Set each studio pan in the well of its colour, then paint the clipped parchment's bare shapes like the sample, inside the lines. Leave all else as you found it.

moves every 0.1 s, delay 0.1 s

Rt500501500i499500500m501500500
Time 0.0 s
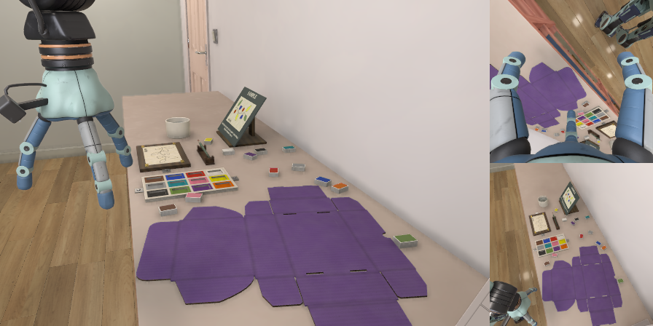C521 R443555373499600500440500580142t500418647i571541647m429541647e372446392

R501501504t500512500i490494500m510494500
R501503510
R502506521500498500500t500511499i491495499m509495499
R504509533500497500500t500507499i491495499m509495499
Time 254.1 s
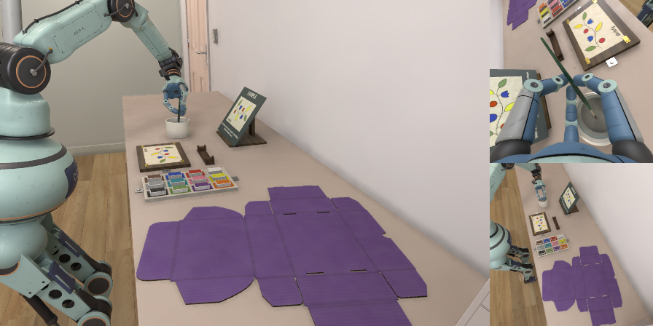C521 R439581591524560424438570536009t500487646i510506645m489507646e396492574

R500486499
R502476496
R505470491502500501500
R512480478508500503500
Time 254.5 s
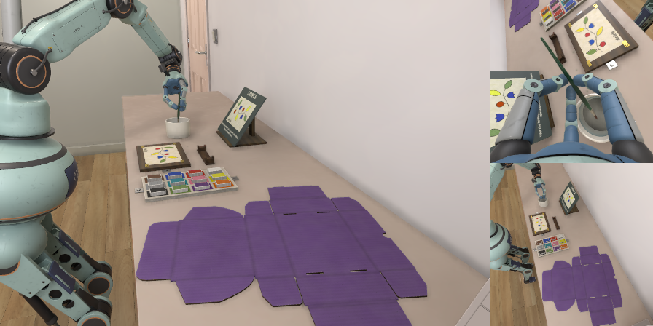C521 R439573590524561424438570536009t500487646i510506645m489507646e395485570

R518496467514500504500
R521505462517500505500
R520509462517500505500
R519511464517500505500
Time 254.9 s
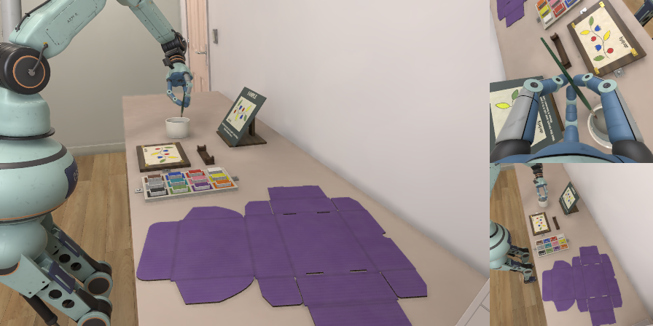C521 R447572576519576438434557549009t500487646i510506645m489507646e399470554

R519512465518500505500
R519513467517500505500
R520515466517500505500
R519518468517500505500
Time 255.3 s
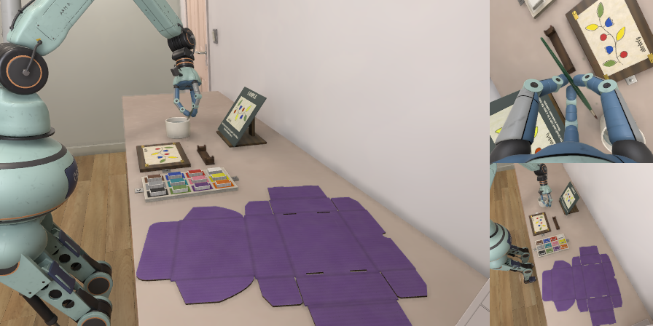C521 R455578562513591460430537561009t500487646i510506645m489507646e402463539

R518522470517500506500
R516525473517500505500
R514528476516500504500
R511529481513500503500
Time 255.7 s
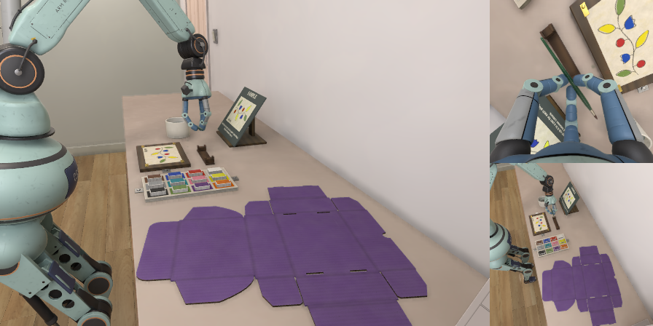C521 R462589550505599485428514568009t500487646i510506645m489507646e410463528

R508527488509499502500
R503523494505499501500
R501517498
R500510500500500500500
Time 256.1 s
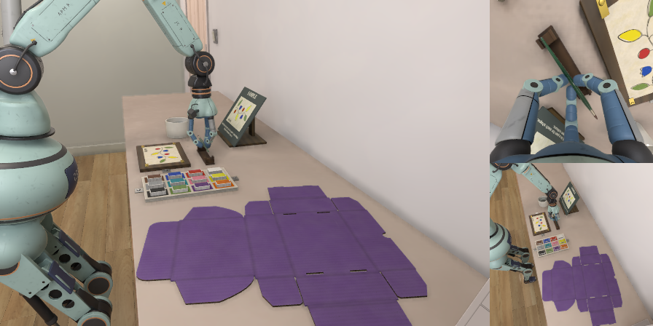C521 R465600545502600496427504569009t500487646i510506645m489507646e416468526

R500506500
R500504500
R500503500
hold
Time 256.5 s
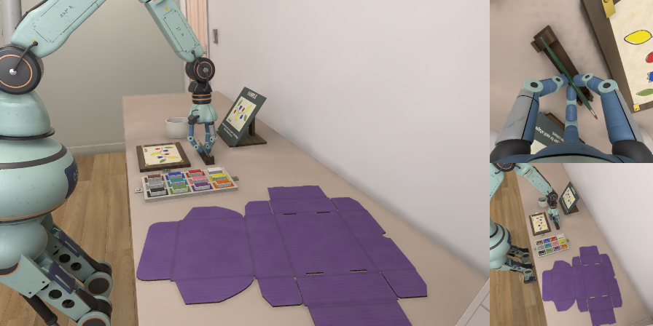C521 R465602545502600496428504569009t500487646i510506645m489507646e417469527

hold
hold
Rt500499500i498499499m499500500
Rt500501500i499500500m501500500
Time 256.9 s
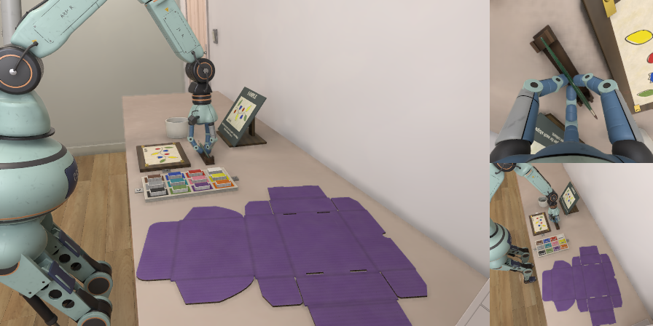C521 R465603545502600496428504569009t500487646i510506645m488507646e417469527

Rt500498500i502501500m498501500
Rt500496500i504502500m497503500
Rt500488500i510506500m490507500
Rt500489500i510506501
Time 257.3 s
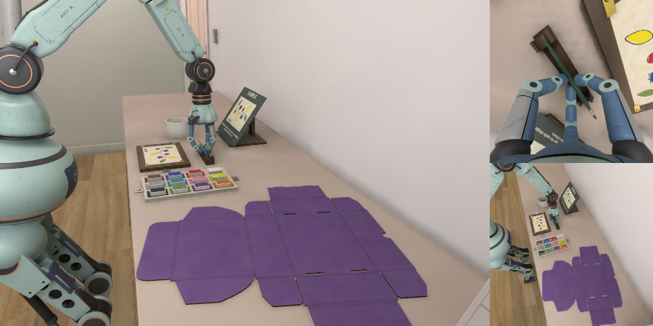C521 R465603545502600496428504569015t500484646i513507645m486508646e417469527

hold
hold
hold
hold
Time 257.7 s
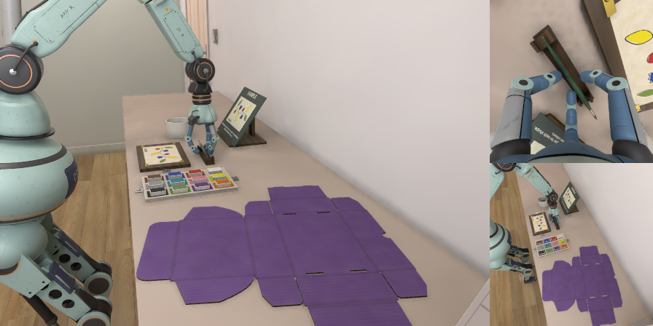C521 R465603545502600496428504569035t500474646i522512646m478513647e417469527

hold
hold
R500497500
R499492500
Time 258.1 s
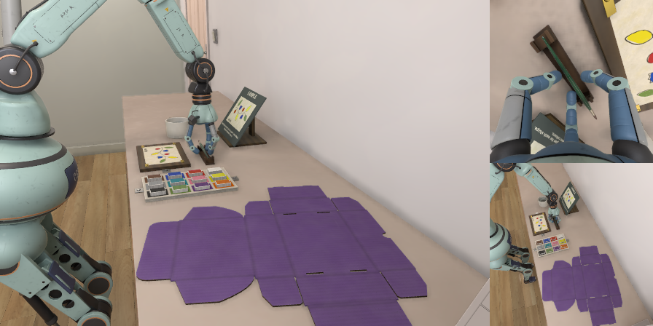C521 R465602545502600496428504569035t500474646i522513646m478513647e417469527

R499485500
R500477499
R501469498
R501462498
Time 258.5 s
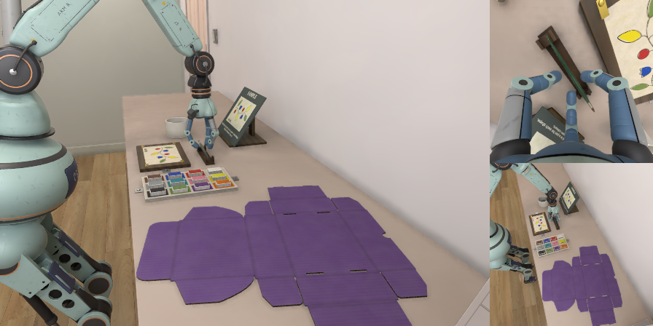C521 R465594545502600496427504569035t500474646i522513646m478513647e412464524

R500461498
R500464498
R500474498
R501483499
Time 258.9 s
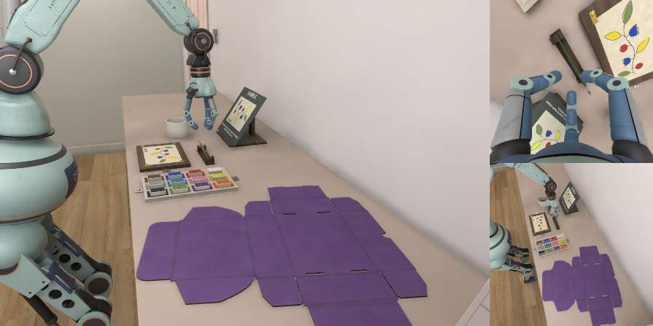C521 R465579544502600496428504569035t500474646i522513646m478513647e404457521

R501491500
hold
hold
hold
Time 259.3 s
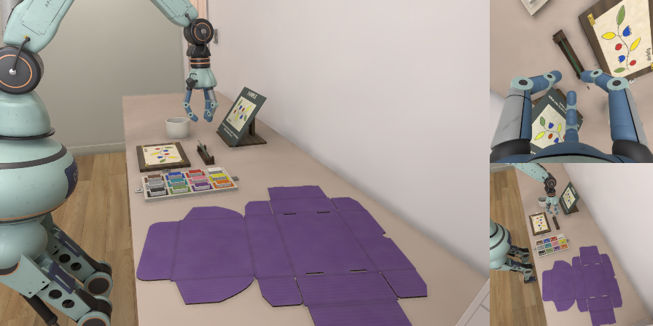C521 R465575544502600496428504569035t500474646i522513646m478513647e403456520

hold
hold
hold
hold
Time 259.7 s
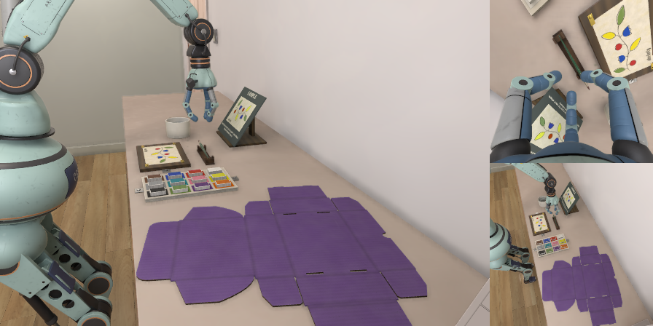C521 R465575544502600496428504569035t500474646i522513646m478513647e403456520

hold
hold
hold
hold
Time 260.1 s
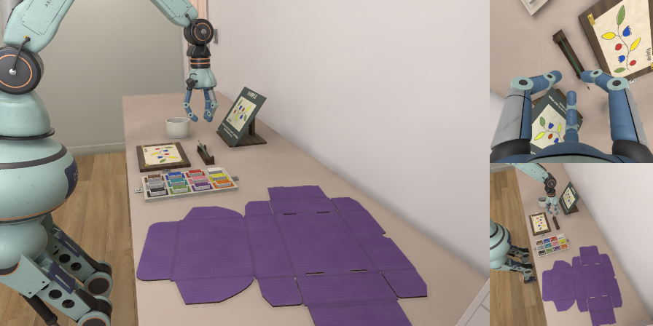C521 R465575544502600496428504569035t500474646i522513646m478513647e403456520

hold
hold
hold
hold
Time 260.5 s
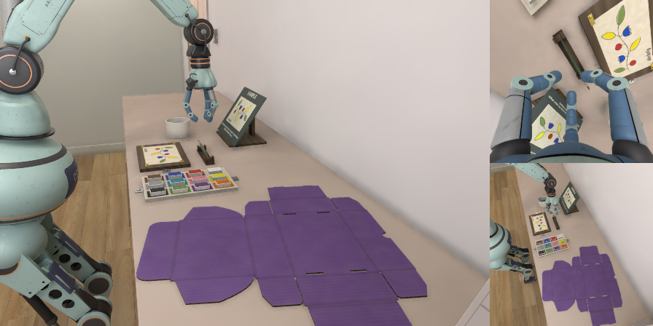C521 R465575544502600496428504569035t500474646i522513646m478513647e403456520

done
